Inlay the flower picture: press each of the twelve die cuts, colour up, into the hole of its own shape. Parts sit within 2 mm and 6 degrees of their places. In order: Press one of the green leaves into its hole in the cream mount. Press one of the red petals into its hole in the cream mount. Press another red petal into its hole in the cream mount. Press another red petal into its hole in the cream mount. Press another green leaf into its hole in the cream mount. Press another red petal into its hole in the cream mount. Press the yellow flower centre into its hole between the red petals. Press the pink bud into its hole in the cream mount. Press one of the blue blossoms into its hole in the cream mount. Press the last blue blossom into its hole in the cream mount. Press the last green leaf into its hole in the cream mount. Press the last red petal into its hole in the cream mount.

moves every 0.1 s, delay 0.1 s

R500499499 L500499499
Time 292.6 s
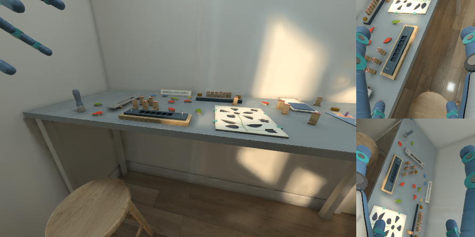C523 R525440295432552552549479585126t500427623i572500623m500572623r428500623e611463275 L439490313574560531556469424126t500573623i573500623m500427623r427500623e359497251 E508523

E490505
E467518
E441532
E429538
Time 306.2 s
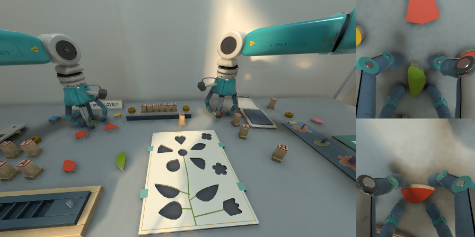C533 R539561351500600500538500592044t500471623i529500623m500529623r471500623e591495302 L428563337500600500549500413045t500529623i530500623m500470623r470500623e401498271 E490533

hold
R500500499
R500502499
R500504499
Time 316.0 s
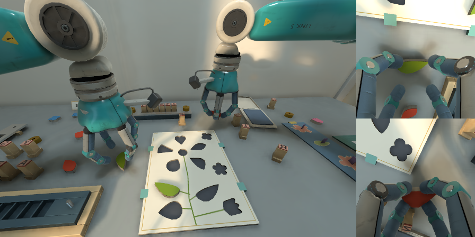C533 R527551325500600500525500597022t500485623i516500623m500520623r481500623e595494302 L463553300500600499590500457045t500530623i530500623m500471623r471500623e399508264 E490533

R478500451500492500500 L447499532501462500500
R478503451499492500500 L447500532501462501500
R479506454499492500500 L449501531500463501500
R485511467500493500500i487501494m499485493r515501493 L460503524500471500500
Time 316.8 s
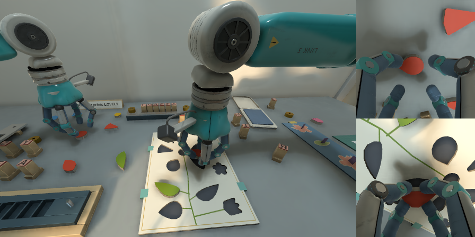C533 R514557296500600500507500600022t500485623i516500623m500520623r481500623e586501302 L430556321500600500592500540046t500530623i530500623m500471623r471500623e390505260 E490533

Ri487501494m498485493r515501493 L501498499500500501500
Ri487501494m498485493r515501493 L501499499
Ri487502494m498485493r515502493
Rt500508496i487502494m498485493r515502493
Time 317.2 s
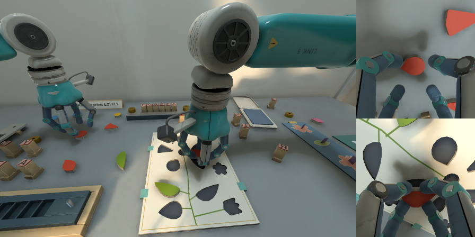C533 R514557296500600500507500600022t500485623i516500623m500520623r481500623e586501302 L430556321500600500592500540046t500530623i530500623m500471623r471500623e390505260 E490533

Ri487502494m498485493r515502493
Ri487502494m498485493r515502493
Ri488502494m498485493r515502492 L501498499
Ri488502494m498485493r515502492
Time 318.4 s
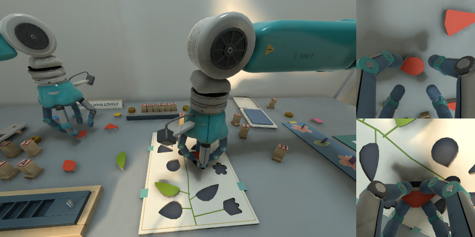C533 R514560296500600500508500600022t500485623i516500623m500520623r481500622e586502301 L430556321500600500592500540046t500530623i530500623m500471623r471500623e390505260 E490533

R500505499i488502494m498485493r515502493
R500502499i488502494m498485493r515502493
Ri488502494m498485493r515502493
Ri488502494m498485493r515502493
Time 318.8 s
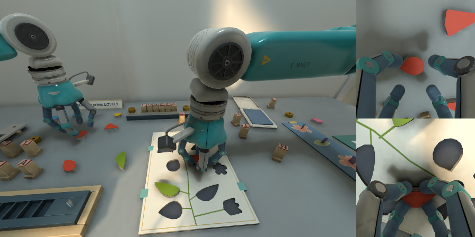C533 R514562296500600500507500600022t500485622i516500623m500520623r481500622e586503301 L430556321500600500592500540046t500530623i530500623m500471623r471500623e390505260 E490533

Ri488502494m498485493r515502493
Ri488502494m498485493r515502493
Rt500504498i494501497m499492497r508501497
Rt500501500i499500500m500499500r501500500
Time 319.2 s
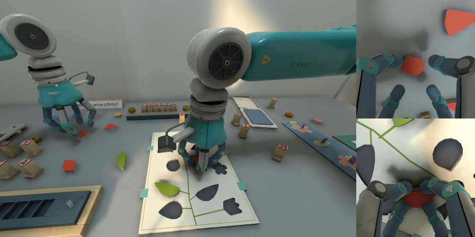C533 R514562296500600500507500600022t500485623i516500623m500520623r481500622e586503301 L430556321500600500592500540046t500530623i530500623m500471623r471500623e390505260 E490533

R500499499t500498500i501500500m500501500r499500500
Rt500497500i502500500m500503500r497500500
R500499499t500496500i504500500m500503500r496500500
R500498499t500497500m500503500
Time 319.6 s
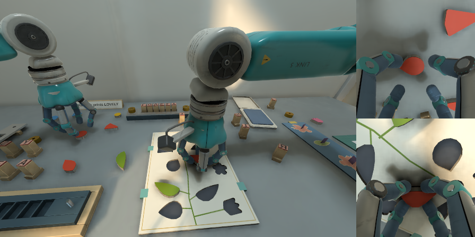C533 R514562296500600500507500600027t500482623i518500623m500523623r479500623e586503301 L430556321500600500592500540046t500530623i530500623m500471623r471500623e390505260 E490533

R500494499i503500500
R500488499t500497500i503500500m500501500r499500500e500497501
R501487500m500498500r501500500e500498501 Le503504499
R501492500m500498500
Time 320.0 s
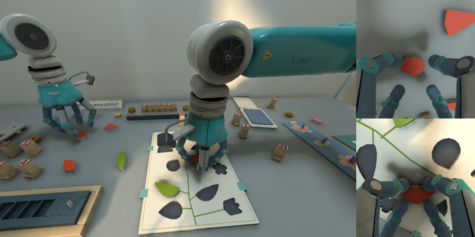C533 R514559296500600500507500600033t500479623i522500623m500525623r476500623e586502301 L430556321500600500592500540046t500530623i530500623m500471623r471500623e391506260 E490533

R500497499t500499500m500499500
hold
hold
R500498501t500508500i492500500m500492500r508500500 L500506500t500495500i495500500m500506500r505500500
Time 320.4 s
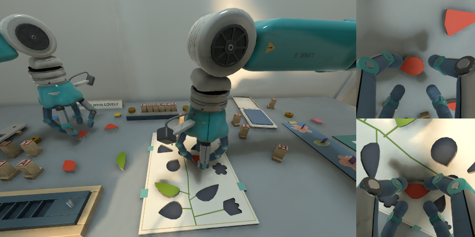C533 R514558296500600500507500600033t500477623i523500623m500523623r477500623e586502301 L430556321500600500592500540046t500530623i530500623m500471623r471500623e391507260 E490533

R500498503t500511500i488500500m500488500r511500500 L499514500
Rt500511500i488500500m500488500r512500500 L499515499t500495500i495500500r505500500
Rt500502499i495500498m500495498r505500498 L500511499t500495500i495500500m500506500r505500500
Rt500506497i490500495m500490495r510500495 L500506499t500495500i495500500m500506500r505500500
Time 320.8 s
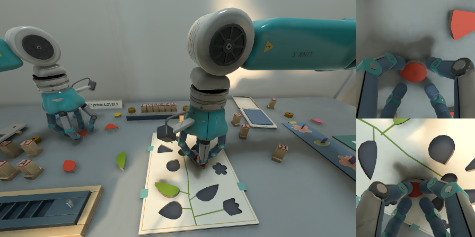C533 R514558297500600500507500600014t500487623i514500624m500514624r486500623e586502301 L429561321500600500592500540036t500525623i526500623m500476623r475500623e392508259 E490533

Rt500501500i498500500m500498500r501500500 Lt500495500i495500500m500506500r505500500
R500501499t500504499i495500498m500495498r505500498 L500499499t500495500i495500500m500506500r506500500
R500504499t500506498i491500496m500491496r508500497 Lt500500499i499500500m500501500r506500500
R500507499t500500502i501500502m500501502r500500502 Lt500497499i496500499m500505498r503500499
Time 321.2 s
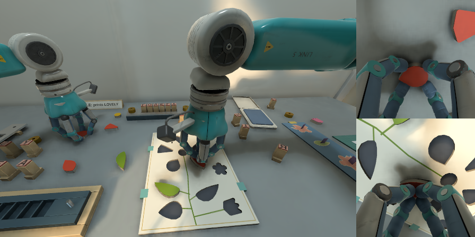C533 R514558297500600500507500600004t500491622i508500621m500508621r492500621e586502301 L430562321500600500592500540027t500521624i522500624m500480624r480500624e392509259 E490533

R500509500t500499500i499500500m500499500r500500501 Lt500493497i490500496m500511495r508500496
R500508499t500499501i502500502m500502502r498500502 Lt500489495i485500493m500516492r513500493
R500508499 Lt500488494i483500492m500518491r515500492
Rt500498501i501500500m500501500r499500500 Lt500488495m500517492
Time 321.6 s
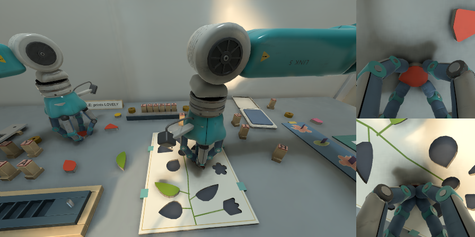C533 R514561298499600500507500600004t500491622i508500622m500508622r492500622e586503301 L429563321500600500592500540026t500520623i521500623m500481624r481500623e392509259 E490533

Rt500503499i495500498m500494498r505500498 Lr514500493
Rt500506496i490500494m500489494r510500494 Lt500489495
Rt500508496i487500493m500487493r513500493
hold
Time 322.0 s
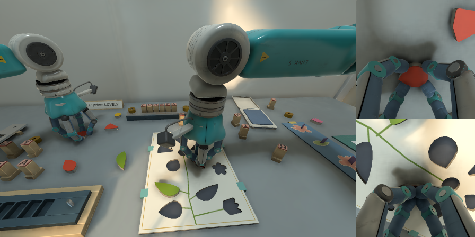C533 R513561298499600500507500600001t500492621i507500621m500507621r493500621e585503301 L430563321500600500592500540025t500520623i521500623m500481623r482500623e392509259 E490533

hold
hold
L499499501
hold
hold
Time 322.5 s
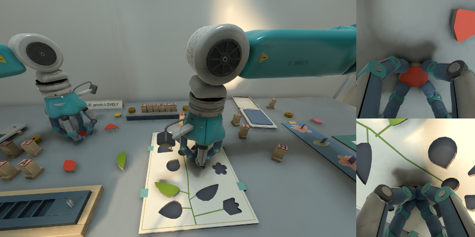C533 R513561298499600500507500600000t500493621i506500621m500507621r494500621e585503301 L429563321500600500592500540025t500520623i521500623m500481623r482500623e392509259 E490533

hold
R504494500500500499500t500504498i492500495m500491495r508500495 L502487499
R509481502t500493501i504500500m500504500r496500500 L507477498500501499500
R521472511t500482502i518500502m500518502r482500502 L521477492500508499500
R535472518t500481502i523500502m500522502r478500502 L534483486500517500500
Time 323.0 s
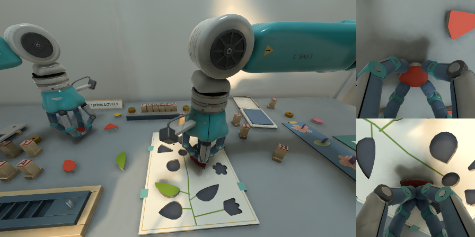C533 R516556299500600500507500600006t500489621i508500621m500509621r492500621e590499301 L432557320501600500592499538025t500520623i521500623m500481623r482500623e392507260 E490533

R544476523t500485501r481500502 L541489484500527501500
R546480524 L542495483500533500500
R546482525 L543498483500535500500
R545483523 L543499483500535500500e520502510
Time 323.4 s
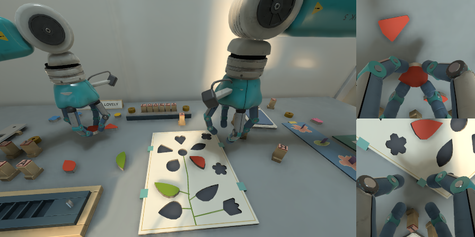C533 R535546309500600500507500600044t500471623i529500623m500528623r471500623e608489297 L449553314500600500600500497025t500520623i521500623m500481623r482500623e397506265 E490533

R537486519t500499500 L543498483500534500500
R526490514 L542499483500534500500m501517492
R513494507 L542499483500535499500m501517492
L543499483500535499500m501517492
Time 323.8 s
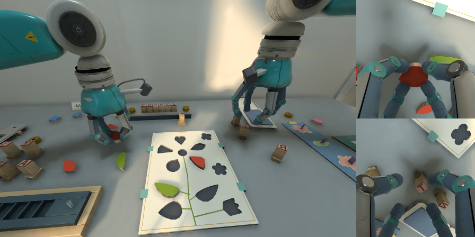C533 R549542317500600500507500600046t500470623i530500623m500529623r470500623e617484293 L468554307500600500585500447025t500520623i521500623m500481623r482500623e407506270 E490533

L542499483500534500500m502517492
L542499483500534500500m502517492e531499510
L542501484500535500500m502517492
L541504484500534500500m502517492
